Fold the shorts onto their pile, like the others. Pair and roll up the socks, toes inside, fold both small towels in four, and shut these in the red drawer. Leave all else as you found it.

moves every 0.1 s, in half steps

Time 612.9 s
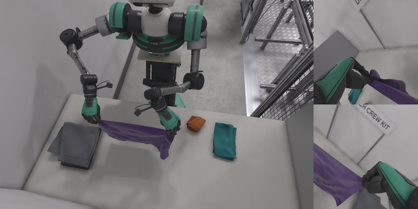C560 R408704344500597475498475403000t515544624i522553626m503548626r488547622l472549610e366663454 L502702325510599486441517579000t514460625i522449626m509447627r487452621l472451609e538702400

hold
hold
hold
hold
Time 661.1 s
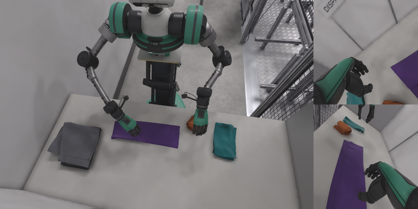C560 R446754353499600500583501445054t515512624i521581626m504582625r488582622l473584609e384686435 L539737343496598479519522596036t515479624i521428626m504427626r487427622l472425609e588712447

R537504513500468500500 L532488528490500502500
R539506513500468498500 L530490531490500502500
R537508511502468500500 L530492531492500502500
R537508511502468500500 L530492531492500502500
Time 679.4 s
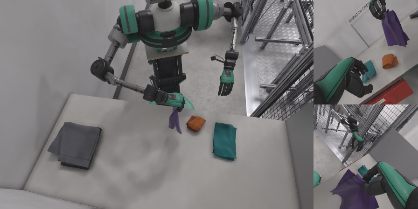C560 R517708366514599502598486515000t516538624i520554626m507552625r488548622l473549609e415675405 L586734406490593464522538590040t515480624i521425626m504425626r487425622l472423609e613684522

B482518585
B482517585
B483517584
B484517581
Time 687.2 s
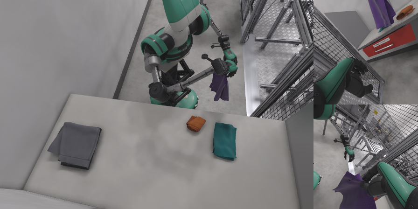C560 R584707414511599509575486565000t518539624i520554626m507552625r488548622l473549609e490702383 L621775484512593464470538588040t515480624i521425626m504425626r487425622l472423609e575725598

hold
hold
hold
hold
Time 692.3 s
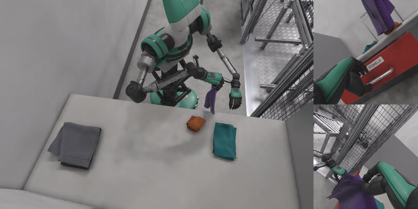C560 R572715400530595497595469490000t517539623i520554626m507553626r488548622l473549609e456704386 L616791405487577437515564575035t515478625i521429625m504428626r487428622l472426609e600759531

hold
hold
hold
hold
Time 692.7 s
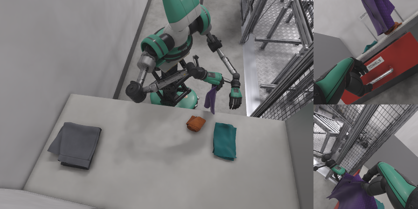C560 R572715400530595497595469490000t517539623i520554626m507553626r488548622l473549609e456704386 L616791405487577437515564575035t515478625i521429625m504428626r487428622l472426609e600759531

hold
L500502500
L499504496
L498506494
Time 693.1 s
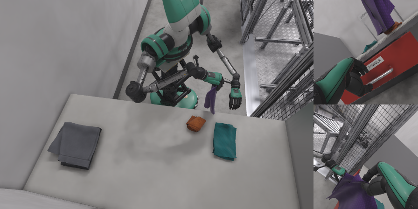C560 R572715400530595497595469490000t517539623i520554626m507553626r488548622l473549609e456704386 L616792405487577437515564575035t515478625i521429625m504428626r487428622l472426609e600759531

L498508491
L499510493
L498508491
L498508494
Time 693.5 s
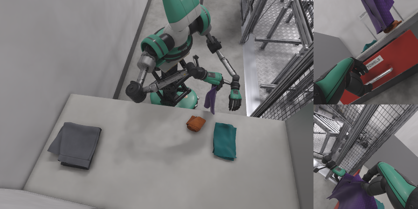C560 R572715400530595497595469490000t517539623i520554626m507553626r488548622l473549609e456704386 L615794403487577437515564575035t515478625i521429625m504428626r487428622l472426609e599759528

L498508494
L499508493
L498508491
L498508491
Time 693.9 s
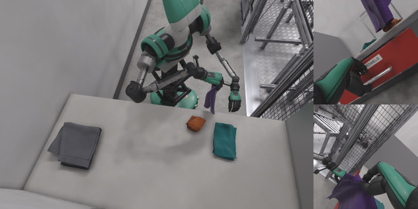C560 R572715400530595497595469490000t517539623i520554626m507553626r488548622l473549609e456704386 L615796402487577437515564575035t515478625i521429625m504428626r487428622l472426609e598760526

L499508493
L499508493
L498508494
L496508493
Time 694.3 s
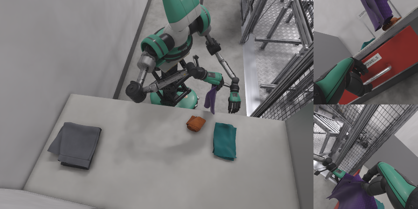C560 R572715400530595497595469490000t517539623i520554626m507553626r488548622l473549609e456704386 L615797400487577437515564575035t515478625i521429625m504428626r487428622l472426609e597760524

L499508493
L499508493
L499508493
L499508493
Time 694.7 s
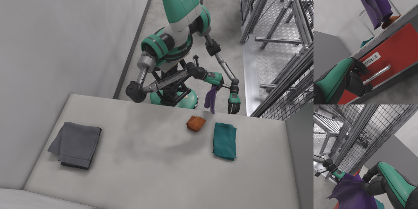C560 R572715400530595497595469490000t517539623i520554626m507553626r488548622l473549609e456704386 L615799398487577437515564575035t515478625i521429625m504428626r487428622l472426609e596761522

L499506493497500500500
L498508491
L496510493500500500500
L499508493
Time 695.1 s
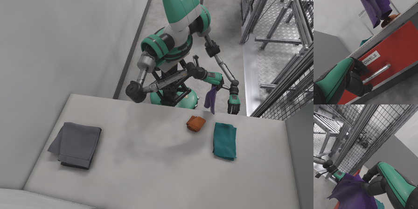C560 R572715400530595497595469490000t517539623i520554626m507553626r488548622l473549609e456704386 L614801397487576437515564575035t515478625i521429625m504428626r487428622l472426609e594761519

L499508493
L498506491
L496508493
L498508494
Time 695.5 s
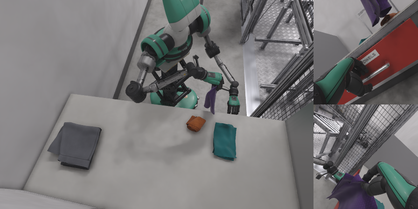C560 R572715400530595497595469490000t517539623i520554626m507553626r488548622l473549609e456704386 L614803395487576437515564575035t515478625i521429625m504428626r487428622l472426609e594761517

L499508493
L499506493
L499506496
L499504498
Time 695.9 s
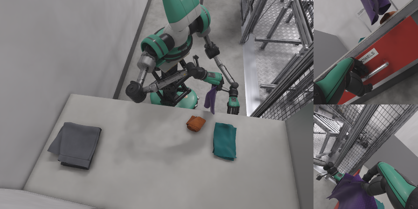C560 R572715400530595497595469490000t517539623i520554626m507553626r488548622l473549609e456704386 L614804394487576437515564575035t515478625i521429625m504428626r487428622l472426609e593761515

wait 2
Lt500496500i500503500m500504500r500503500l500503500
Lt500494500i500505500m500506500r500505500l500505500
Li500505500m500506500r500505500l500505500
Lt500495500i500505500m500506500r500505500l500505500
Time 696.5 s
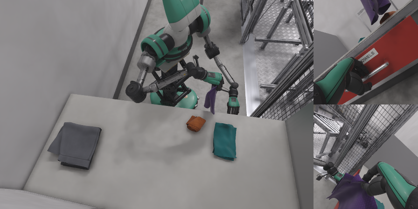C560 R572715400530595497595469490000t517539623i520554626m507553626r488548622l473549609e456704386 L614804394487576437515564575025t515473625i521433625m504434626r487432622l472430609e593761515

Lt500495500i500505500m500506500r500505500l500505500
Li500505500m500506499r500505500l500505500
Lt500496500i500505500m500506499r500505500l500505500
Lt500495500i500505500m500506500r500505500l500506500
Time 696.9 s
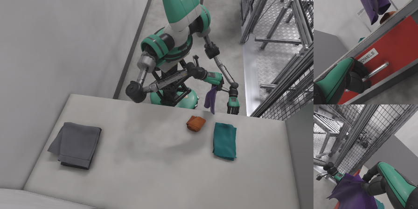C560 R572715400530595497595469490000t517539623i520554626m507553626r488548622l473549609e456704386 L614804394487576437515564575013t515468625i521439625m504441625r487438622l472436609e593761515

Lt500495500i500505500m500505500r500505500l500506500
Lt500495500i500505500m500505500r500505500l500506500
Lt500495500i500506500m500500499r500501500l500506500
Lt500498499i500502499m500502499r500501499l501506500
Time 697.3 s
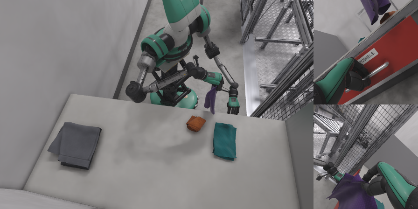C560 R572715400530595497595469490000t517539623i520554626m507553626r488548622l473549609e456704386 L614804394487576437515564575004t515464625i521444626m504445626r487442622l472443609e593761515

Lt501486495i499508497m501505498r500503499
Lt503472487i498515493m501510496r501505498l501503499
Lt505463479i498520490m501512494r501506498l501504499
Lt505464480
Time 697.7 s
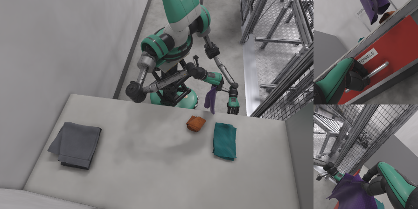C560 R572715400530595497595469490000t517539623i520554626m507553626r488548622l473549609e456704386 L613805393488577437516564575000t515461624i521446625m504447625r488444621l472445610e593761514

Lm501509495
L500496503500500503500l502505498
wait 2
L500496503
hold
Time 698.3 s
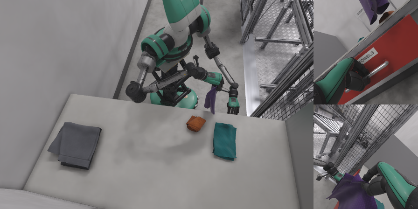C560 R572715400530595497595469490000t517539623i520554626m507553626r488548622l473549609e456704386 L614805393488577437516564575000t516460624i523447625m505448625r488444621l472445610e592761514

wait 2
L500496506m500509495l500503499
L501496507
L502496511
L503496516
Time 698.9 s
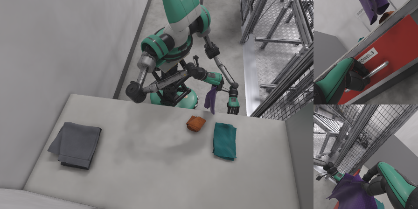C560 R572715400530595497595469490000t517539623i520554626m507553626r488548622l473549609e456704386 L614805394488576437516564575000t516460623i523446625m506448625r488444622l472445610e592761515

L503496519
L503496519
L503496519
L502496517
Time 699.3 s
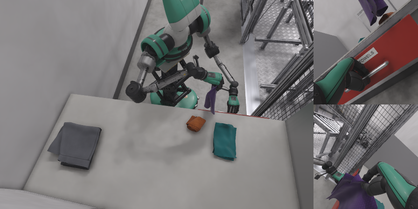C560 R572715400530595497595469490000t517539623i520554626m507553626r488548622l473549609e456704386 L614805397488577437516564575000t516460623i523447625m506448625r488444622l472445610e593762518

L502496514
L502496514
L502496514
L503496516
